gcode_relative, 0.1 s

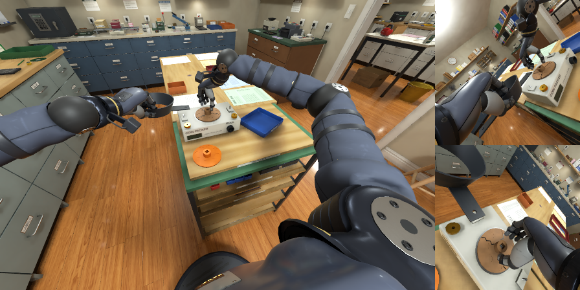R 655 -270 941, 0 0 -100, 97 22 0, 45, tips 15 17 124, 21 78 126, 4 77 126, -13 78 122, -27 80 109. L 600 -39 1006, 44 -30 -85, -56 65 -51, 0, tips 18 -41 122, 21 -54 125, 5 -48 123, -12 -48 122, -26 -51 109. Base. Head -28 46. Camera 121 -38 1286, 61 -33 -72, -47 -88 0

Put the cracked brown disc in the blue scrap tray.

T1 G91 G1 X-0.1 Y0.7 Z-7.0 A0.0 B0.0 C0.0 S45.1
